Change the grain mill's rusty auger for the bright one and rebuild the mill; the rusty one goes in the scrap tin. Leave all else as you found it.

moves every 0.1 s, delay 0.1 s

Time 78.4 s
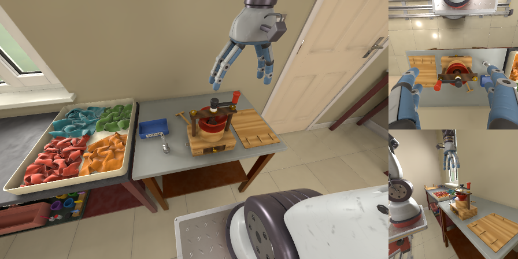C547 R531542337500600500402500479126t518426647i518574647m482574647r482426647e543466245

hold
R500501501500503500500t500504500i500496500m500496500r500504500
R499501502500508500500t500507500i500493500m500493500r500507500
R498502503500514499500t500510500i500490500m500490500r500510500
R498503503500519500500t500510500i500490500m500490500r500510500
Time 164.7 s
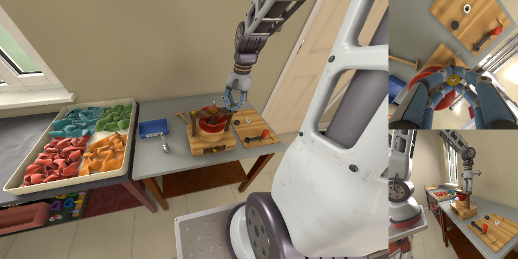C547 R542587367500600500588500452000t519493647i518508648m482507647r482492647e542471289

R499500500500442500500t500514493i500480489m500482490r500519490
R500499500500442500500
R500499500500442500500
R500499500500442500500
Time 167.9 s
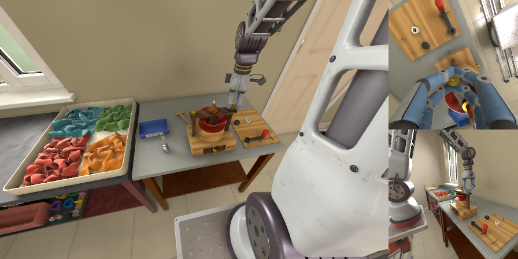C547 R542586367500600500473500404000t519495645i518506645m482507645r482492646e542471289

R499499500500548500500t499489501i500510502m500509501r500491501
R500499500500556500500t500497500i500504501m500504501r500496501
R500499500500558500500i500501500m500501500r500499500
R500500500500558500500t500502500
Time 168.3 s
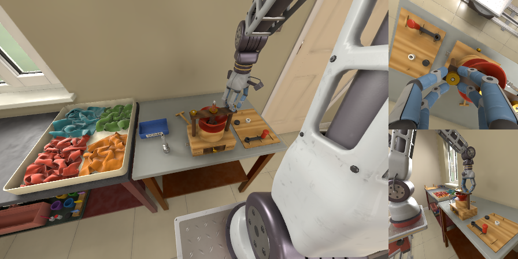C547 R542586367500600500418500443018t518483647i518516647m482516647r482484647e542471289

R500499500500558500500
R500499500500558500500
R500500500500558500500
R500500500500558500500
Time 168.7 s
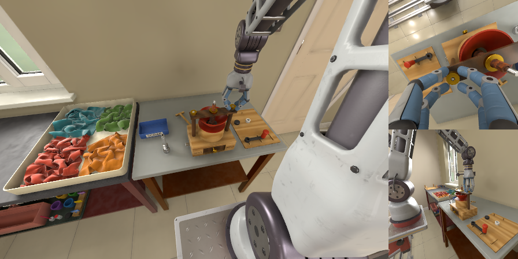C547 R542586367500600500403500523016t518484647i518516647m482516646r482484647e542471289

R500500500500558500500
R500500500500558500500
R500500500500558500500
R500500500500558500500
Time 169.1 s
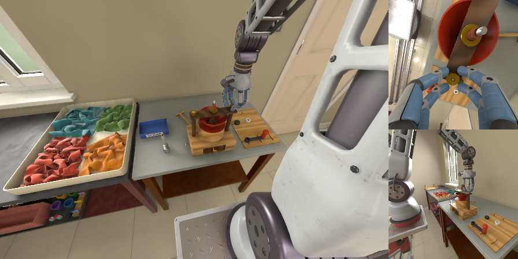C547 R542586367500600500452500587016t518485647i518516647m482516646r482484647e542471289

R500500500500558500500
R500500500500558500500
R500500500500558500500
R500500500500558500500
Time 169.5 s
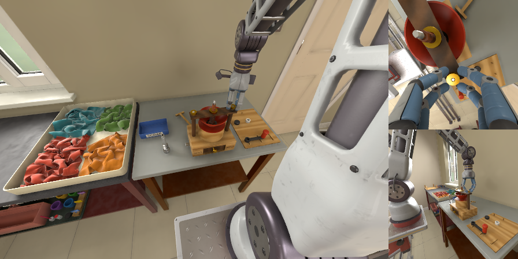C547 R542586367500600500532500595016t518485647i518516647m482516646r482484647e542471289

R500500499500558499500
R500500499500558499500
R500500500500558500500
R500500500501558500500
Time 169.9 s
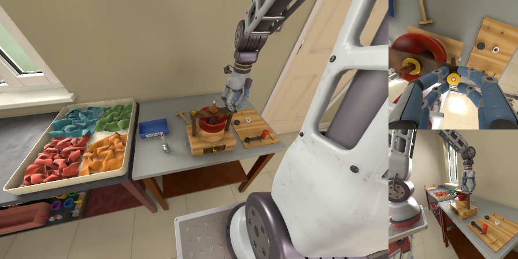C547 R542586367500600500592500540016t518485647i518516647m482516646r482484647e542471289

R500500500501558500500
R500500500500558500500
R500501501500558500500
R500501500500557500500
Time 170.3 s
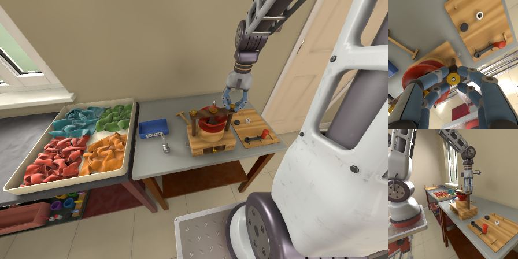C547 R542586367500600500591500458016t518485647i518516647m482516646r482484647e542471289

R500501500500557500500
R500501500500555500500
R500501500500548499500
R500501500500530499500
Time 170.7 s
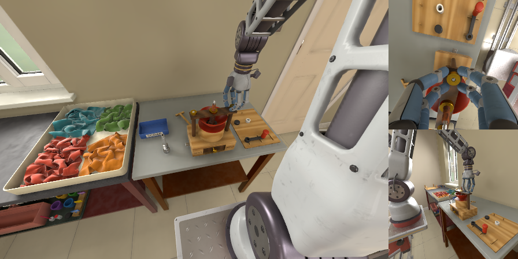C547 R542586367500600500534500406016t518485647i518516647m482516646r482484647e542471289

hold
R500500500
hold
Rt500502500i500498500m500499500r500502500
R500500500500498500500t500505500i500495500m500495500r500505500
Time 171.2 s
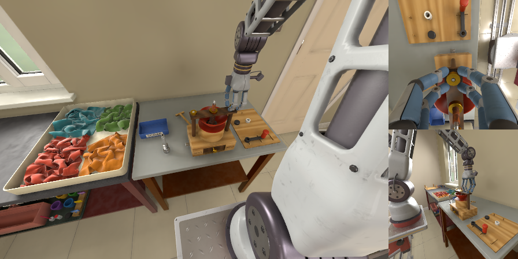C547 R542586367500600500517500401015t518485647i518516647m482515646r482484647e542471289

R500500500500495500500t500505500i500495500r500505500
R500500500500489500500t500505500i500495500m500495500r500505500
R500500500500482501500t500505500i500494500m500495500r500505500
R500500500500466501500t500505500i500497500m500495500r500505500
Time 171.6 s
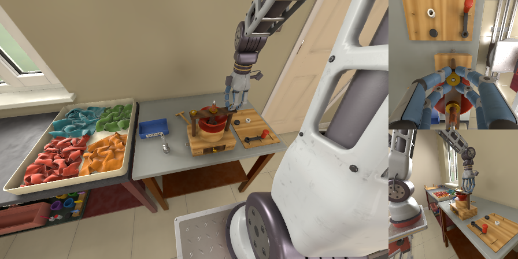C547 R542586367500600500532500405004t518491647i518511647m482510647r482490647e542471289

R500500500500451500500t500500499i500500499m500495500r500505500
R500500500500444500500t500503499i500495499m500497499r500504499
R500500500500443500500t500507497i500487495m500491496r500511495
R500500500500442500500t500512495i500481492m500484492r500517491
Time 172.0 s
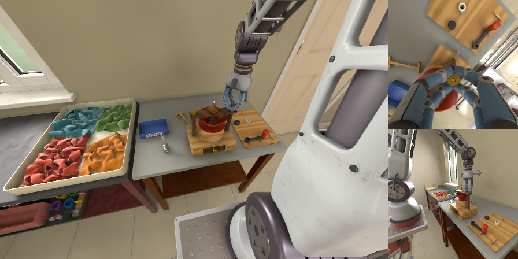C547 R542586367500600500582500443000t519494646i518509647m482507647r482493647e542471289

R500500500500442500500t500514493i500479489m500481490r500520489
R500499500500442500500m500482490
R500499500500442500500
R500499500500442500500
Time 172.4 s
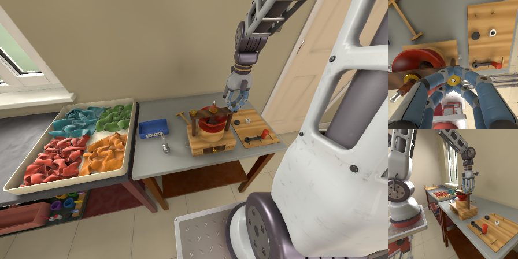C547 R542586367500600500597500523000t519496646i518507646m482505646r482494646e542471289

R500499500499442500500
R500499500499442500500
R500500500500442500500
R500499500500442501500
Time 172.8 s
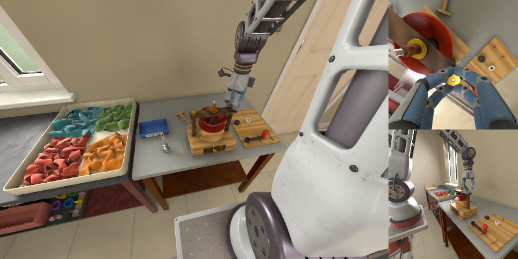C547 R542586367500600500549500587000t519496646i518507646m482505646r482494646e542471289

R499499500500442500500
R499500500500442500500
R500499500500442500500
R500499500499442500500
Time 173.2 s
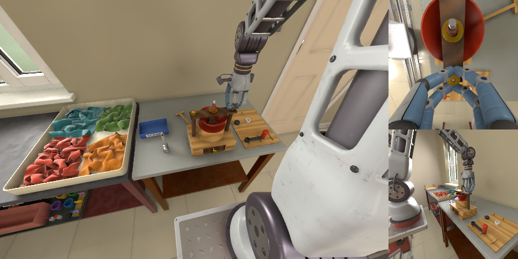C547 R542586367500600500468500595000t519496646i518507646m482505646r482494646e542471289

R500499500500442500500
R499500500500441500500
R500499500500442500500
R500499500499442500500t499510495
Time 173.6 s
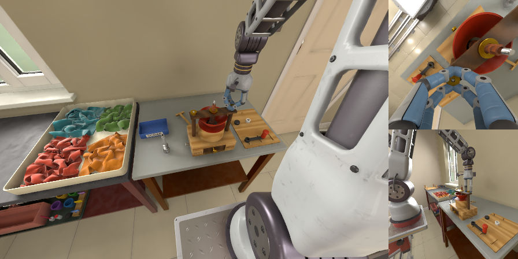C547 R542586367500600500405500530000t519498645i518505646m482505645r482494646e542471289

R500499500500442500500
R500499500500442500500
R500499500500442500500
R500499500500442500500
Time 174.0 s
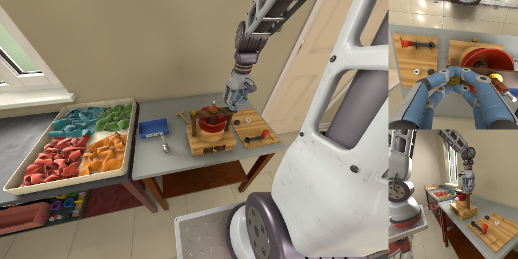C547 R542586367500600500409500459000t519498645i518505646m482505645r482494646e542471289

R500499500500442500500
R500499500500445500500
R500500501500452500500
R500499500500470500500t499508496i500485492m500486493r500516492
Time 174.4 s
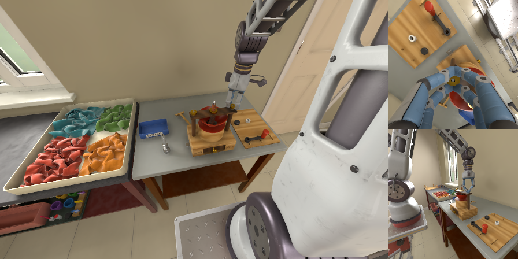C547 R542586367500600500474500404000t519498645i518505646m482505645r482494646e542471289

Rt499506497i500487494m500489494r500514493
R500499500m500491496r500512494
Rt499506497i500486493m500490495
Ri500487494m500491496
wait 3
R500499500
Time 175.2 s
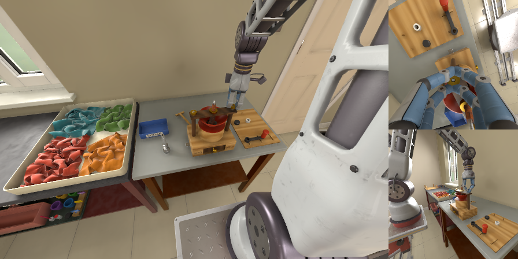C547 R542586367500600500483500401000t519499645i518505646m482502645r482496646e542471289

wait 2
R500499500500501500500t499504498i500489495m500493496r500510495
R500499500500504500500t499497500i500498498m500501499r500502498
R500499500500511500500t499489501i500507500m500510501r500492500
R500499500500519500500t499487502i500511501m500513502r500489501
R500498500500534500500t499487501i500512501m500513502r500488501
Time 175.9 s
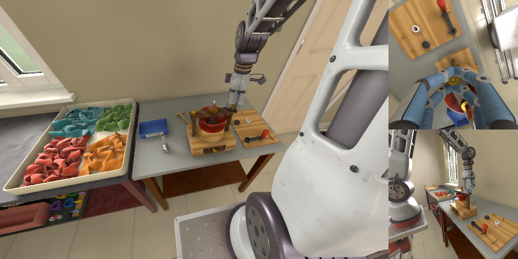C547 R542586367500600500473500404000t519492645i518507645m482507645r482493645e542471289

R500499500500548500500t500493501i500510501r500492501
R500499500500556500500t500498500i500503500m500503500r500497500
R500499500500558500500t500501500m500499500r500500501
R500499500500558500500i500498500r500501500
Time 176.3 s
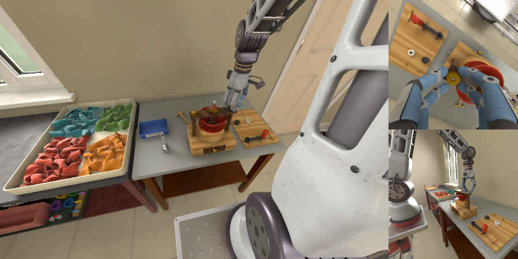C547 R542585367500600500418500443019t518483647i518517647m482517646r482483646e542471289

R500499500500558500500m500499500
R500500500500558500500
R500500500500558500500
R500500500500558500500
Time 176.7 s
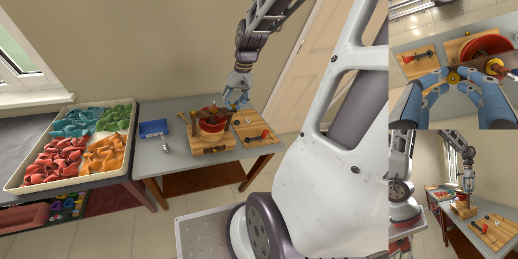C547 R542585367500600500403500523016t518484646i518516647m482516646r482484646e542471289

R500500500500558500500
R500500500500558500500
R500500500500558500500
R500500499500558500500
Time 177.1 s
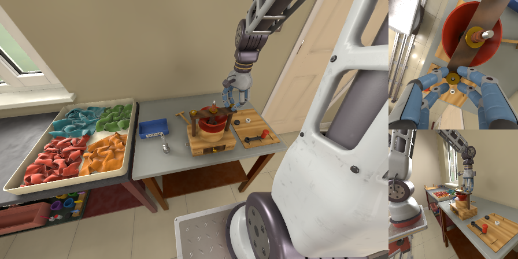C547 R542585367500600500443500582016t518484646i518516647m482516646r482484646e542471289

R500500500500558500500
R500500500500558500500
R500500500500558499500
R500500500500558499500
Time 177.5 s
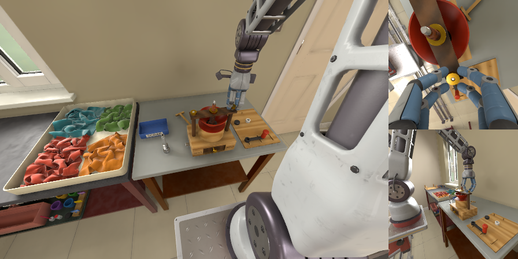C547 R542585367500600500522500597016t518484646i518516647m482516646r482484646e542471289

R500500500501558500500
R500500500501558500500
R500500500500558500500
R500500500500557500500
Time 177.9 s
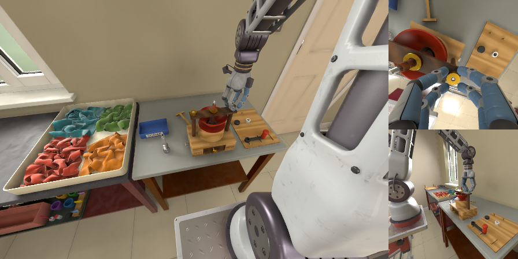C547 R542585367500600500587500549016t518484646i518516647m482516646r482484646e542471288

R500500500500558500500
R500500500500558500500
R500501500500558500500
R500501499500558499500
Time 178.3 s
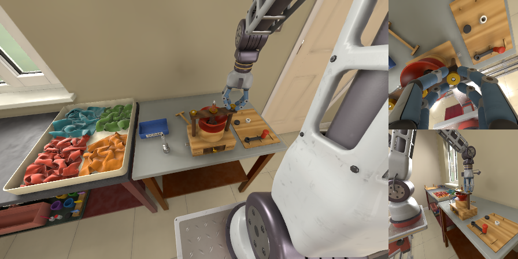C547 R542585367500600500595500468016t518484646i518516647m482516646r482484646e542471289

R500501500500557499500
R500501500500554500500
R500501500500548500500
R500501500500530500500
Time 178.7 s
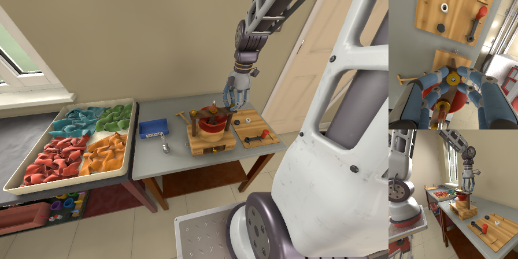C547 R542586367500600500542500409016t518484646i518516647m482516646r482484646e542471289

R499500500500512500500
hold
R500500500
hold
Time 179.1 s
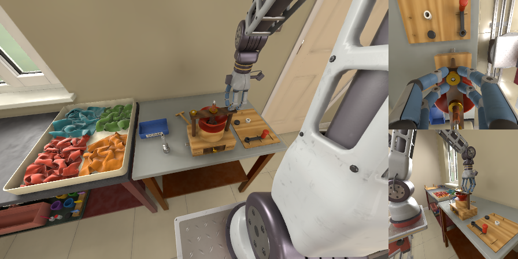C547 R542586367500600500516500401016t518484646i518516647m482516646r482484646e542471289

hold
hold
R500501500
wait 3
R500500500500498500500t500503500i500497500m500497500r500503500
R500500500500495500500t500504500i500495500m500495500r500505500
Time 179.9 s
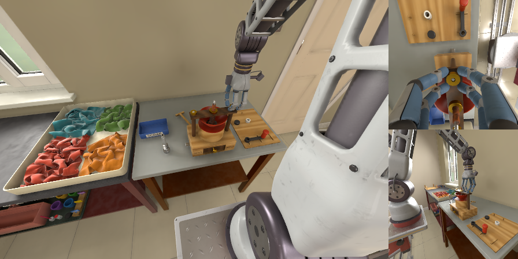C547 R542586367500600500517500401016t518484646i518516647m482516646r482484646e542471289

R500500500500489500500t500504500i500495500
R500500500500481500500t500504500i500495500m500495500r500505500
R500500500500466500500t500504500i500495500m500495500r500505500
R500500500500452500500t500504500i500499500m500495500r500505500
